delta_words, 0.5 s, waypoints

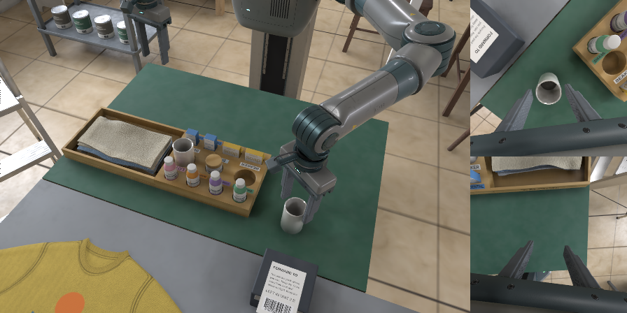R -237 651 975, 0 100 0, -84 0 54, 66. L 161 728 476, 1 100 0, -54 0 84, 70. Camera 1579, 1 76 65, 100 -2 0

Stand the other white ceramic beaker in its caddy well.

R right 0 L left 1 down 37
